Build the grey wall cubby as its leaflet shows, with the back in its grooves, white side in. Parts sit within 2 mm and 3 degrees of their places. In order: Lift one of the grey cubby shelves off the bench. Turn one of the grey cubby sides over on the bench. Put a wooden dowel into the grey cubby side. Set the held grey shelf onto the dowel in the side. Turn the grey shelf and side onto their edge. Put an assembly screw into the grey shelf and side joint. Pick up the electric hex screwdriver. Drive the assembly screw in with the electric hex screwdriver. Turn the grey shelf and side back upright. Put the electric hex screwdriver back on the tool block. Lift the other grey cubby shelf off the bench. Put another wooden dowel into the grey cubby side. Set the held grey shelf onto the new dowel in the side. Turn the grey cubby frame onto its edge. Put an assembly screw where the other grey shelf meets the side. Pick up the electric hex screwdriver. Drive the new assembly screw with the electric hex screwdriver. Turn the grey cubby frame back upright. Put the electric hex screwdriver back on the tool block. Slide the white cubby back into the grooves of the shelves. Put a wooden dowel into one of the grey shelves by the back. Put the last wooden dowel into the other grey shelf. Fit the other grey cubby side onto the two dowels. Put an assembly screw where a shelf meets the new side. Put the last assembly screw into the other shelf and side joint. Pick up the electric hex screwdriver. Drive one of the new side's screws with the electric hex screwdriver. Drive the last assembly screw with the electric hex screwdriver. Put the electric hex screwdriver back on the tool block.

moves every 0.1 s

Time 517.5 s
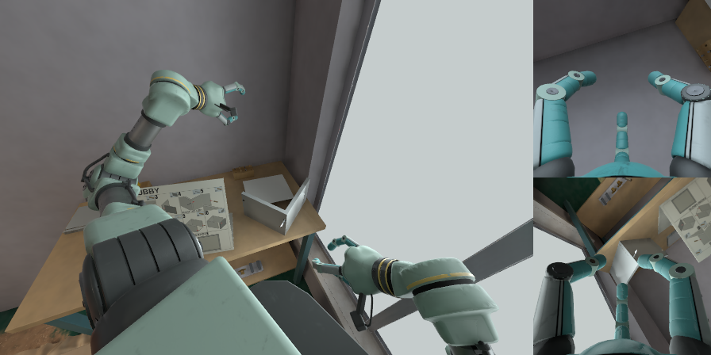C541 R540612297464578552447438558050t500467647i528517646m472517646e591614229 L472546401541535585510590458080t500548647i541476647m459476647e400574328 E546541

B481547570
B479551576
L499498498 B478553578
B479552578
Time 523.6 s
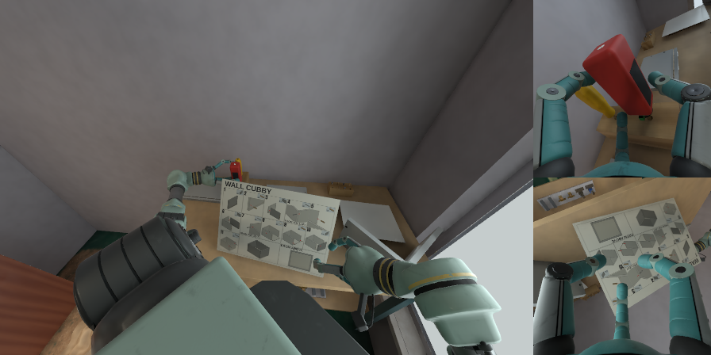C541 R542612297465578551447438558050t500467647i528517646m472517646e594614227 L464632407593513533533500406080t500548647i541476647m459476647e427612320 E546541

L507499501
hold
hold
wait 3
Lt500495500i496502500m504503500
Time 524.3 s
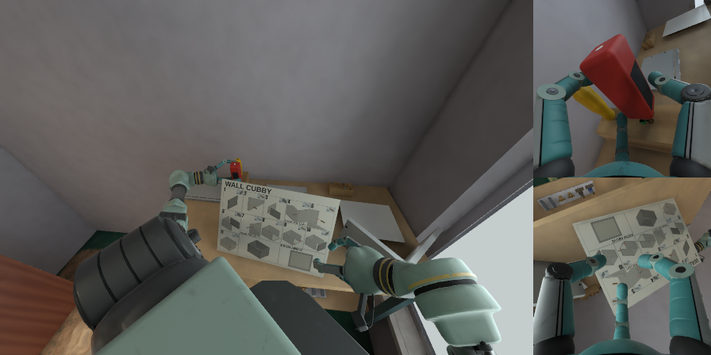C541 R542612297465578551447438558050t500467647i528517646m472517646e595614227 L465632408593513533533500406080t500548647i541476647m459476647e428613321 E546541

hold
Lt500495500i496502500m504502500
Lt500495500i496503500m505502500
Lt500495500i496503500m505502500
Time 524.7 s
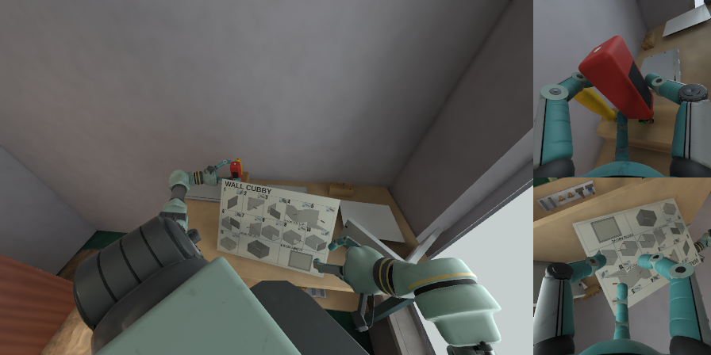C541 R542612297465578551447438558050t500467647i528517646m472517646e595614227 L465632408593513533533500406071t500543647i538478647m462478647e428613321 E546541

Lt500500499i496503500m505503500
Lt500501500i495502500m505503500
Li495502500m505503500
Li495502500m505503500
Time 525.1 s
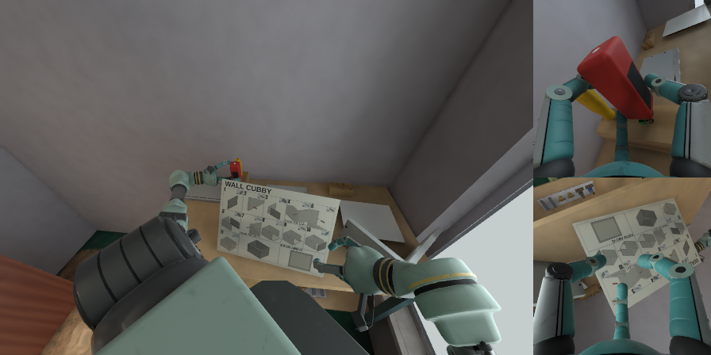C541 R542612297465578551447438558050t500467647i528517646m472517646e595614227 L465632408593513533533500406062t500543647i532481647m468481647e428613321 E546541

Li495503500m505503500
Li495503500m505503500
Li495503500m505504500
Li495503500m505504500
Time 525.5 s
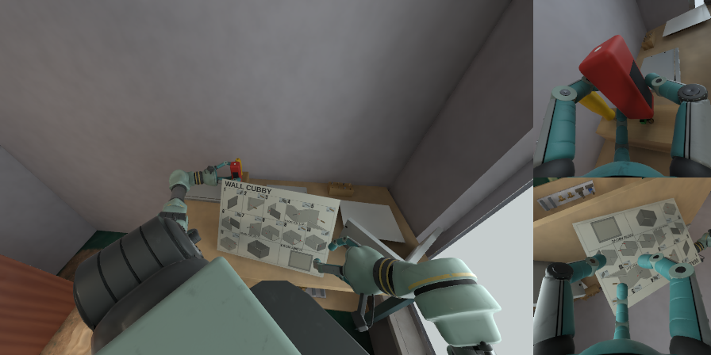C541 R542612297465578551447438558050t500467647i528517646m472517646e595614227 L465632408593513533533500406055t500544647i527484647m472483647e428613321 E546541

Li495503500m506504500
Li495503500m506504499
Li499501500m506504499
Lm507505499
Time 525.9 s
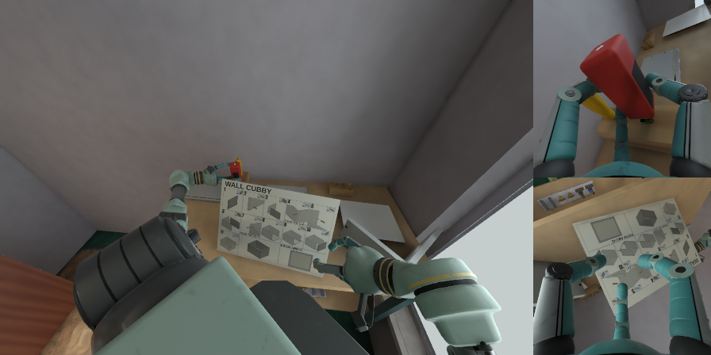C541 R542612296465578551447438558050t500467647i528517646m472517646e595614227 L465632408593513533533500406050t500544647i523486647m476485648e428613321 E546541

hold
Lm506505499
Lm506505499
Lm507505499
Lt500499500m507505499
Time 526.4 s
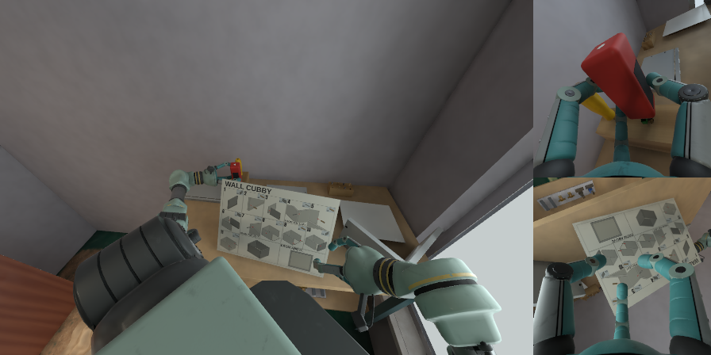C541 R542612296465578551447438558050t500467647i528517646m472517646e595614227 L465632408593513533533500406048t500545647i523486647m480487648e428613321 E546541

Lm507506498
Lm507507498
Lt500499499m507506498
Lm507506498
Lm507507498
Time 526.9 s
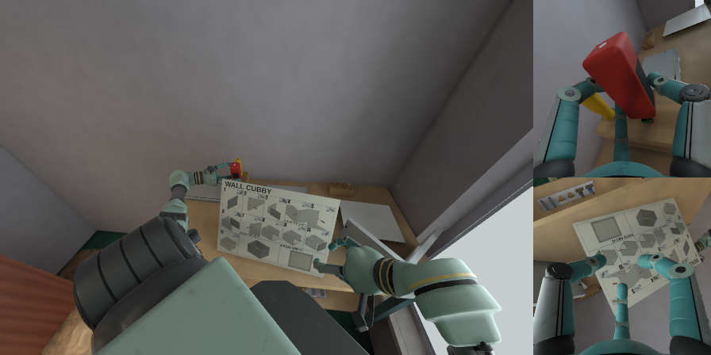C541 R542612296465578551447438558050t500467647i528517646m472517646e595614227 L465632408593513533533500406045t500546647i523486647m485489649e428613321 E546541

Lt500499500m507507498
Lm508507498
Lm508507498
Lt500499500m509508498
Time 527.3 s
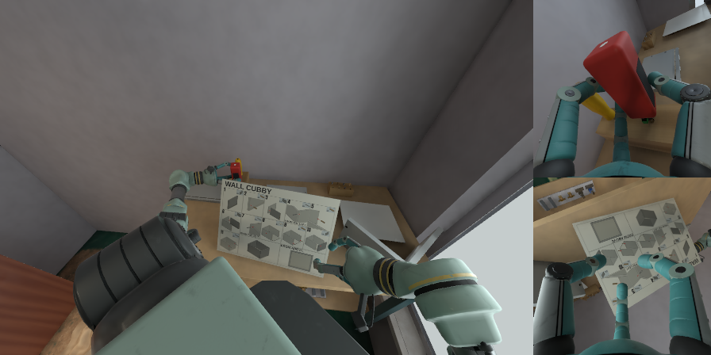C541 R542612296465578551447438558050t500467647i528517646m472517646e595614227 L465632408593513533533501406044t500547647i523486647m487490650e428613321 E546541

Lm509508497
Lt500490499i488507495m516512490
Lt500470492i467519479m535523468
Lt500453480i455526457m545529442
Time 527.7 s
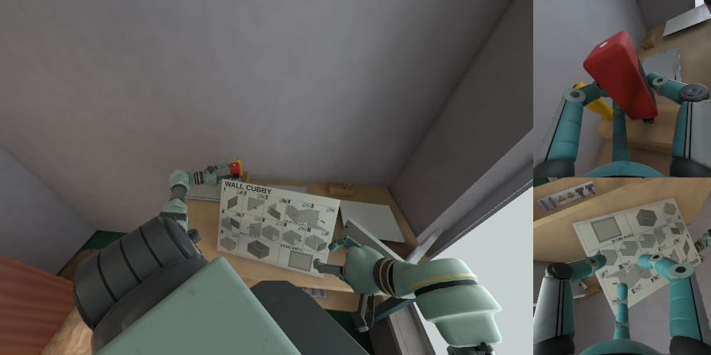C541 R542612296465578551447438558050t500467647i528517646m472517646e595614227 L465632408593513533533500406028t500545647i510492641m499492644e428613321 E546541

Lt500451475i461524458m540530441
L500497497t500450474i466523464m537530448
Li464523461m537530449
Li465523462m536530450
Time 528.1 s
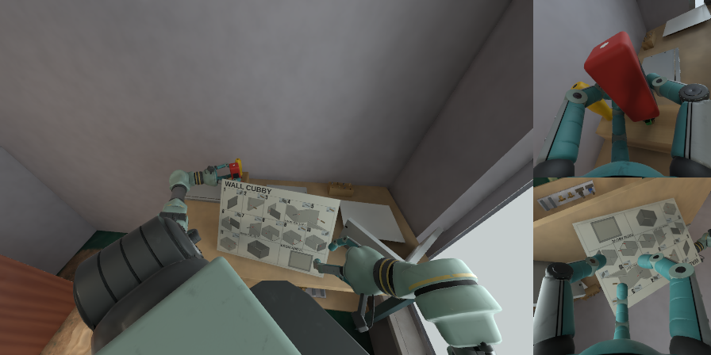C541 R542612296465578551447438558050t500467647i528517646m472517646e595614227 L465632408593513533533500406026t500544646i509492641m500493644e428613321 E546541

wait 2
L500494497i465523460
L500490497
L500479497m536531451
L500466498
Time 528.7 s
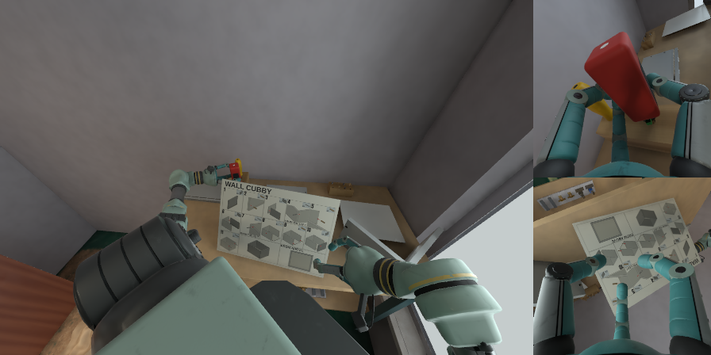C541 R542612296465578551447438558050t500467647i528517646m472517646e595614227 L465631407593513533533500406026t500544646i509493641m499493644e428613320 E546541

L499454498e491495498
L500449498500500500500e490493499
L500448499i465523459m535531452
L500453499
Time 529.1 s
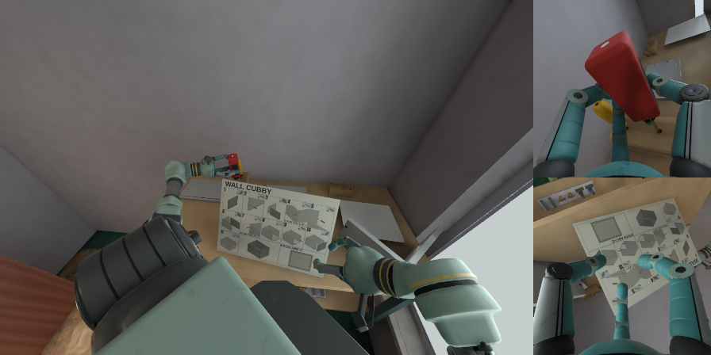C541 R542612296465578551447438558050t500467647i528517646m472517646e594614227 L465618408593514533534500406026t500544646i509493641m500493644e424612319 E546541

L500462498
L500472498i464522461m534531453
L500482497
hold
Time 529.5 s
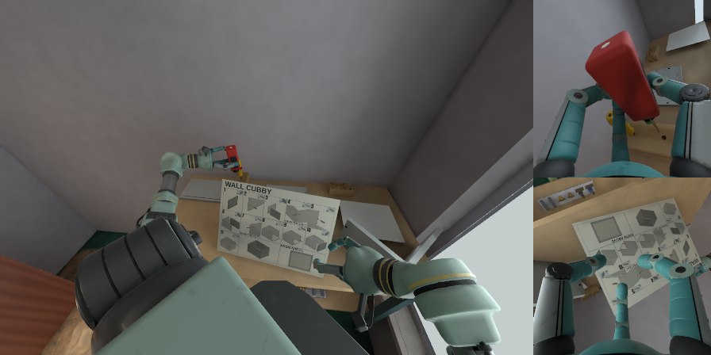C541 R542612296465578551447438558050t500467647i528517646m472517646e594614227 L465609408593514533533500406026t500545646i509493641m500493644e422610319 E546541

L500494498
Li465522461m534531454
hold
hold
Li465522460m533532455 B500499503
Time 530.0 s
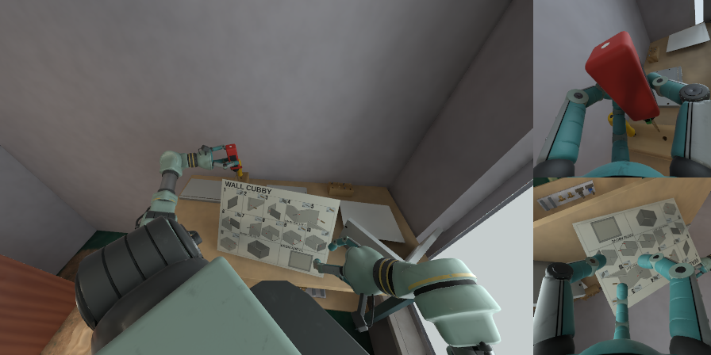C541 R542612296465578551447438558050t500467647i528517646m472517646e594614227 L465608408593513533533500406026t500544646i509493641m500493644e421609319 E546541

B498494512
B497488526
B495481541
Lm533532456 B494475553
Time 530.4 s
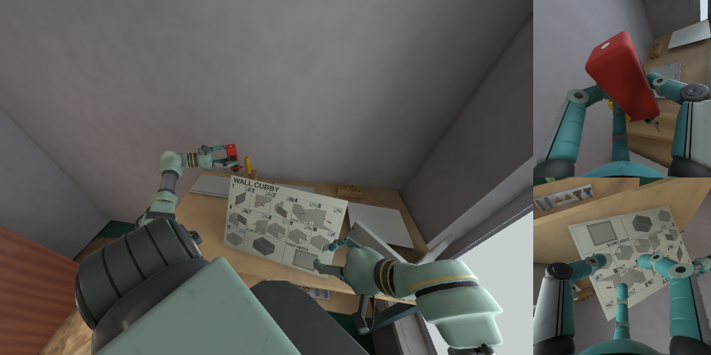C541 R542612296465578551447438558050t500467647i528517646m472517646e595614225 L465608407593513533533500406025t500545646i509493641m499494644e422609317 E546541

B493470564
Li465523459m532532457 B493466573
B493464579
B492462582
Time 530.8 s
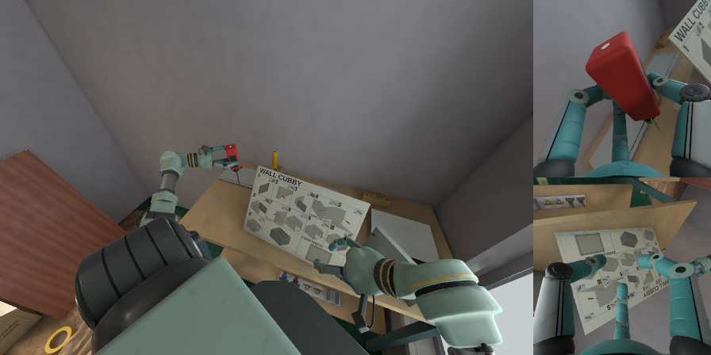C541 R542612296465578551447438558050t500467647i528517646m472517646e594614226 L465608408593513533533500406025t500545646i509494641m499494644e424610323 E546541

Lm532532458 B492462583
B492462581
Lm531532459 B493465576
B493468567
